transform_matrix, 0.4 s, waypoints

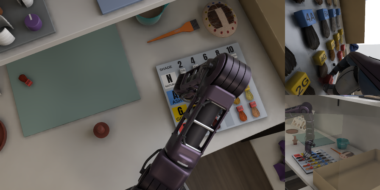R 34 -468 29, -48 39 -79, -61 -79 -2, 8, tips 13 24 104, 13 52 105, 5 37 53, -9 36 47, -18 35 43. Base. Camera 126 -166 1130, 14 -19 -97, -81 -59 0
matrix: 0.631 -0.613 -0.476 0.034 -0.472 -0.790 0.391 -0.468 -0.616 -0.021 -0.788 0.029; gripper: 0.008; thumb: 0.013 0.024 0.104; index: 0.013 0.052 0.105; middle: 0.005 0.037 0.053; ring: -0.009 0.036 0.047; little: -0.018 0.035 0.043
base: 0.000 0.000 0.000

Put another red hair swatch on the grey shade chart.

matrix: 0.631 -0.612 -0.476 0.033 -0.472 -0.790 0.391 -0.469 -0.615 -0.022 -0.788 0.030; gripper: 0.018; thumb: 0.013 0.016 0.104; index: 0.013 0.061 0.105; middle: 0.005 0.037 0.055; ring: -0.008 0.035 0.047; little: -0.018 0.035 0.044
